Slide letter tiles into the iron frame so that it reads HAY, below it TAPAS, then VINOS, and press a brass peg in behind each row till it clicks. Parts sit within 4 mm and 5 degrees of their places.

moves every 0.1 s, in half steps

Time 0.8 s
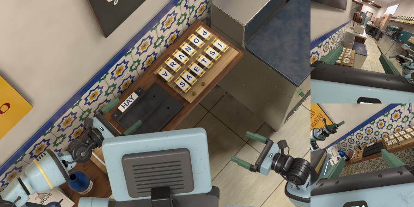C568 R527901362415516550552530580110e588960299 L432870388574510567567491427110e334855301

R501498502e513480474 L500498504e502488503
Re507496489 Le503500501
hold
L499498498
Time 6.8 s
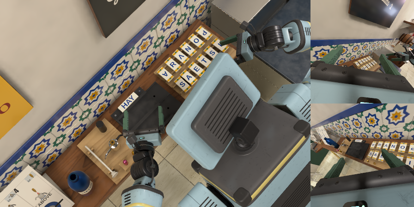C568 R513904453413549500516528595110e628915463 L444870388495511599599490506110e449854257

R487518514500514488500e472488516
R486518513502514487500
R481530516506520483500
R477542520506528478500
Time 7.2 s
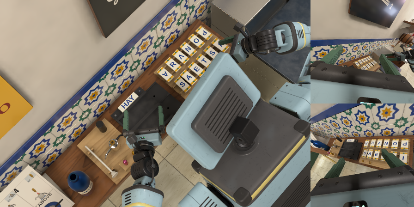C568 R510909457420559513532523592110e618917468 L444870388495511599599490506110e449854257

R474552522507530477500
R476558523507530477500
R478566522507530477500
R478574522508532479500
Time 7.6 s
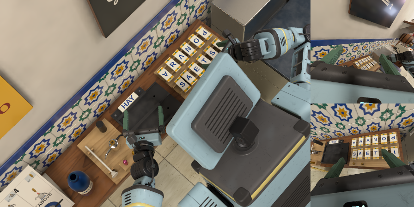C568 R504923462436570532555512583110e601923474 L444870388495511599599490506110e449854257

R478578522508530479500
R482574520508528482500
R486558515505520485500
R491536508502512492500
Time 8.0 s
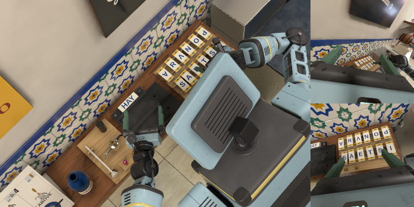C568 R501937466452575545570501572110e588929475 L444870388495511599599490506110e449854257

R498518504502506496500
hold
R500502500
hold
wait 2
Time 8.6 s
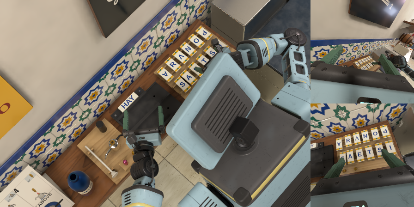C568 R500938467454575547571500571110e587930475 L444870388495511599599490506110e449854257

R499510505500500500460
R498522513500500500460
R497542523498498501460
R496558533498496501460
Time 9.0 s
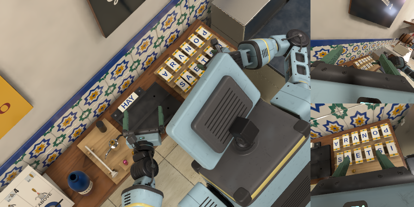C568 R500945470453575546570500571071e590932474 L444870388495511599599490506110e449854257

R496568537500496500463
R497564534
R496548525500498500500
R498530517
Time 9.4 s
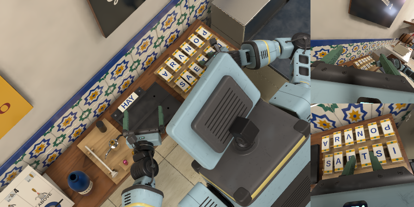C568 R499957477452576545569500573042e597936471 L444870388495511599599490506110e449854257

R500514507e512496500
hold
hold
hold
hold
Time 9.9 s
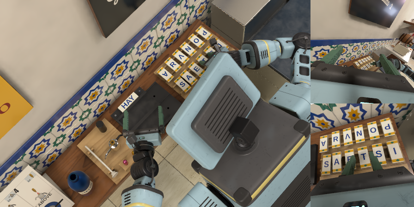C568 R499958478452575545569500573042e598935471 L444870388495511599599490506110e449854257

R495508507500498500500
R491518512
R490526511
R492528507501500502500
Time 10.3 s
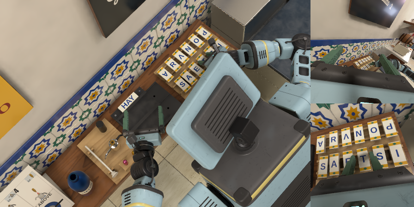C568 R498962480452575545568500573042e598936471 L444870388495511599599490506110e449854257

R498524504
R500516500
R502508499
R500504500
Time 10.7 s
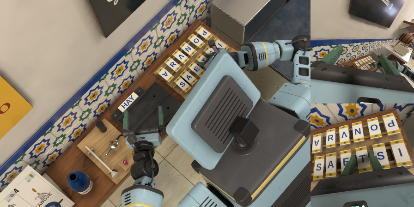C568 R498965480451575545568500573042e598938470 L444870388495511599599490506110e449854257

hold
R500500500500500500483
hold
hold
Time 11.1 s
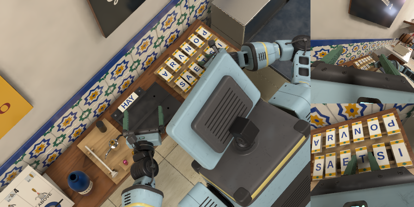C568 R498965480451575545568500573034e598938470 L444870388495511599599490506110e449854257

hold
R500496500
R500486500
R495476496
R474472480
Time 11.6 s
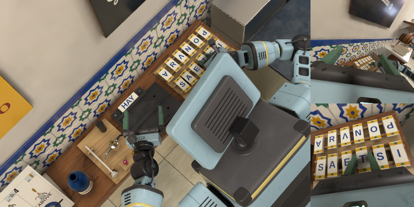C568 R497962480451575545568500573034e598937470 L444870388495511599599490506110e449854257

R451474464501500502500
R432484452504502502500
R423496443504502502500
R419500441504502502500e394522485
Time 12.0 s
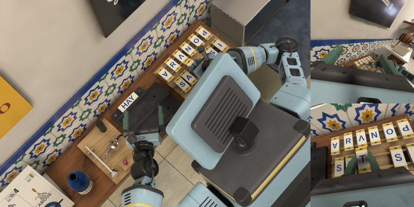C568 R484959470451574546569500573034e579943470 L444870388495511599599490506110e449854257

R418498439505502504500e398516481
R418498439e401500481
R421500440502502503500e407474487
R426500444502502503500e413452493
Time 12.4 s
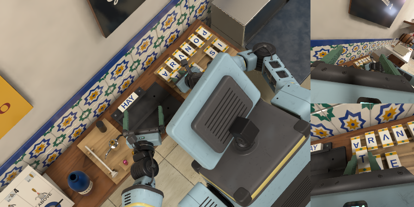C568 R466959457450571549570500571034e557942467 L444870388495511599599490506110e449854257

R433500449502500503500e422446493
R450500462501500502500e442456492
R471500478e464476491
R487500489e485492495
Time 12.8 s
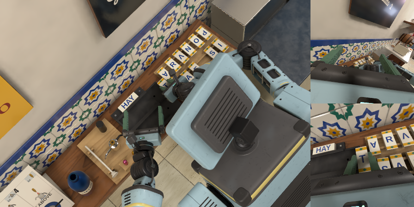C568 R454959449449570551571500571034e544933465 L444870388495511599599490506110e449854257

hold
hold
R500500500
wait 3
R487506498501500502500
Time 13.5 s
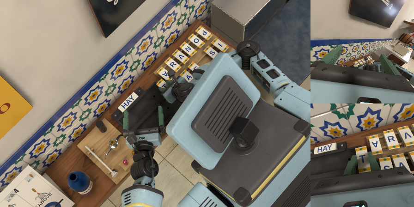C568 R454959449449570550570500571034e543933465 L444870388495511599599490506110e449854257

R474512495
R464520491501500502500
R462522490
R474522495501500502500
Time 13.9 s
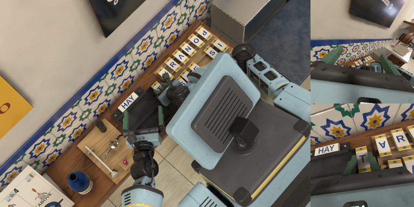C568 R447963447449569551570500571034e539935461 L444870388495511599599490506110e449854257

R490516499
R501510497
R502506496499500498500
R502506499493500492500
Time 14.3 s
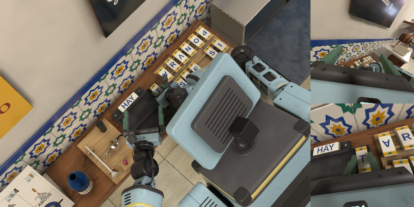C568 R446966447449569551570500571034e538936460 L444870388495511599599490506110e449854257

R500506500489500490500
R496504498493500492500
R490502492498500497510
R484500484500500500508
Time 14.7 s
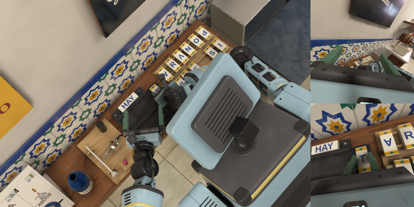C568 R445967446452574547570500571034e536935459 L444870388495511599599490506110e449854257

R477500476
R471500471
R468500465e464480477
R470498469e465468483
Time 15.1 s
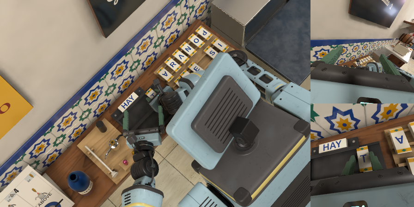C568 R439967440452574547570500571042e530934455 L444870388495511599599490506110e449854257

R477498476e473478486
R487502486
hold
hold
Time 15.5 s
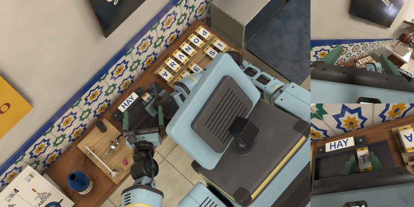C568 R435966437452574547570500571042e526931453 L444870388495511599599490506110e449854257

hold
R501486502
R502472503498498497500
R511466515489488477500
R520472523479478457500
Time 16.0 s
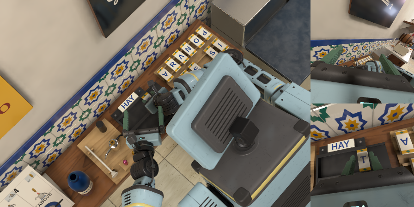C568 R436962438456579543568498574042e526928454 L444870388495511599599490506110e449854257

R524480525475462450500
R525490523476448447500
R521494520479438452500
R519494517483432459500
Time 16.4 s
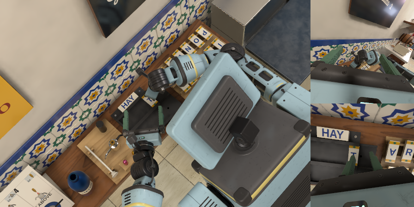C568 R442959443479597515535493593042e525920456 L444870388495511599599490506110e449854257

R517494518487426466500
R517496518491424473500
R517498520495422480500
R513498522496418486500
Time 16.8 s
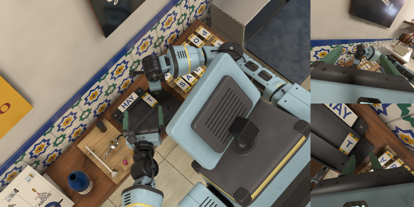C568 R446958447496600501479498598042e523915455 L444870388495511599599490506110e449854257

R511496523498418492500
R511498523500418496500
R512500525500418500500
R512500525500418500500
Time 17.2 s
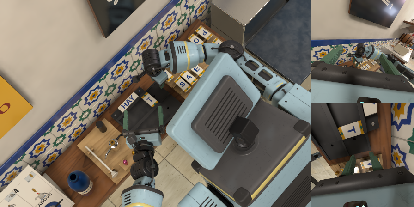C568 R448958452500600499426500568042e524913456 L444870388495511599599490506110e449854257

R511500526500418500500
R510500524500418500500
R512502525498418501500
R511504523498418501500
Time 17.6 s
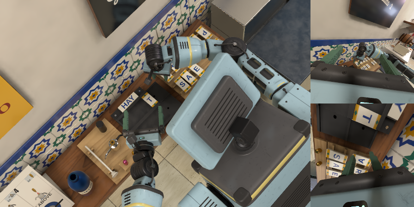C568 R451958457500600500401500513042e527912459 L444870388495511599599490506110e449854257

R511506523500418500500
R510504524500418500500
R509504523500420500500
R510504522500428500500
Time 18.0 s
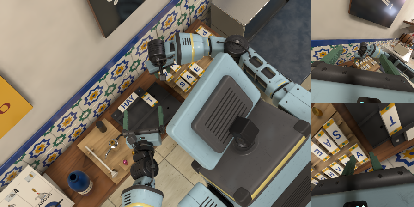C568 R453959462500600500412500453042e529912461 L444870388495511599599490506110e449854257

R509504516500446500500
R504502511500466500500
R500502504500484500500
hold
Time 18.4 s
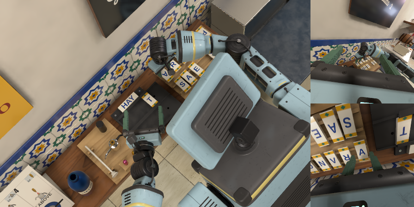C568 R454959465500600500428500430042e531912461 L444870388495511599599490506110e449854257

hold
R500500500500500500500
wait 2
R503510498
R505520497500498500500
R504528500
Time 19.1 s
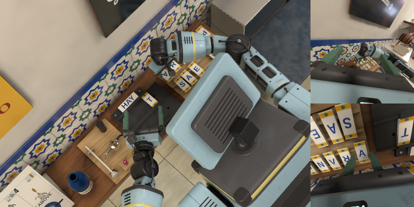C568 R455962464500600500429500430042e531913462 L444870388495511599599490506110e449854257

R503528501
R502524499
R500516500
R500510500
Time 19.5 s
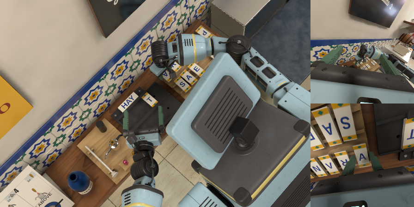C568 R455967465500600500429500430042e532915462 L444870388495511599599490506110e449854257

hold
hold
R500498500500500500482
hold
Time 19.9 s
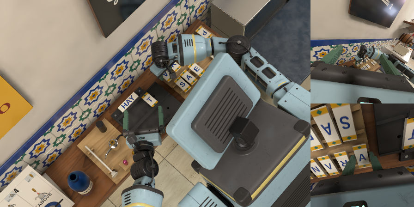C568 R455967464500600500429500430035e532916462 L444870388495511599599490506110e449854257

R500500500
hold
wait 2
R500486500
R500472500500504500500
